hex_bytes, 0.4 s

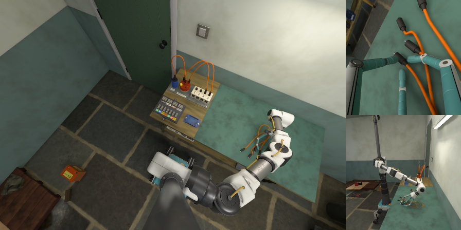R 674 1056 115, -28 71 -65, 28 71 65, 24, tips 0 -20 199, 16 7 199, -17 7 199. Base. Camera 1071, 0 93 36, 100 1 0

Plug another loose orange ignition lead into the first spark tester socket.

800800800800800800FFF80080080078A7C57D987B7CA7D8800800800
